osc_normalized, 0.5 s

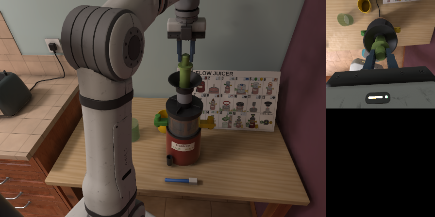R 525 66 490, 0 0 -100, 44 -90 1, 26. Base. Camera -56 -226 816, 64 43 -64, 53 -85 -4

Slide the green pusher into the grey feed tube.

[-0.004, 0.002, -0.389, 0.000, 0.000, 0.000, 0.64, 0.000, 0.000, 0.000]
